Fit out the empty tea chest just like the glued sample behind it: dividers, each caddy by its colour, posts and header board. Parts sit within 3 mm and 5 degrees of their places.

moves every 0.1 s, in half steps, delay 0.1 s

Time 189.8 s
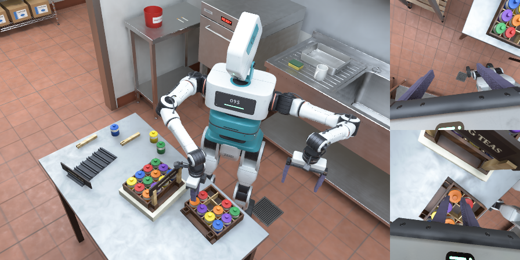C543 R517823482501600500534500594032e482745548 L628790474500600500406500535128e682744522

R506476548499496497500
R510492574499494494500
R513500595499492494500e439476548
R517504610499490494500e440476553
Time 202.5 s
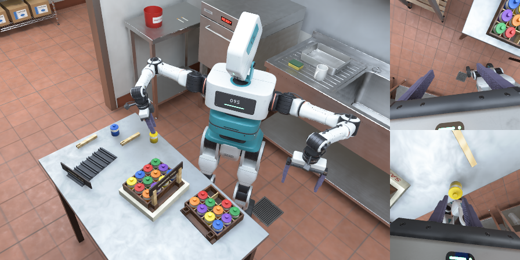C543 R460827596526597500499500600042e458770669 L628790474500600500406500535128e682744522

R502526501
R500524500500498500460
R500514500500498500460
R500504500500500500460
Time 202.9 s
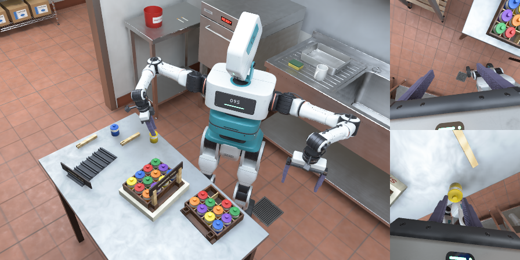C543 R460833596526597501498500600042e459769669 L628790474500600500406500535128e682744522

R500500500500500500462
hold
hold
hold
hold
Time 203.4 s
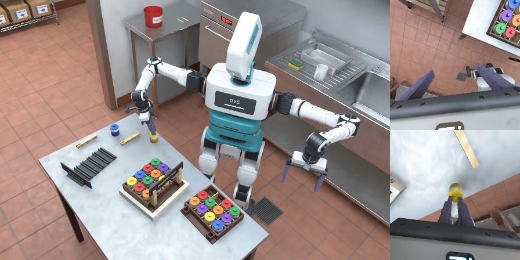C543 R460833596526597501498500600017e458769669 L628790474500600500406500535128e682744522

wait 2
R500484500
R501466498500502500500
R511454488e491504489
R522450471500504500500
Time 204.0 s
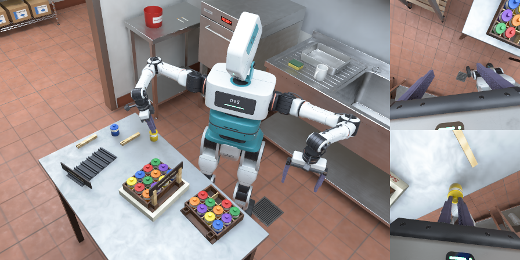C543 R460828596526597500499500600017e458769669 L628790474500600500406500535128e682744522

R540460448500510500500
R558476428501514498500
R571484413501516498500
R577486404498518499500
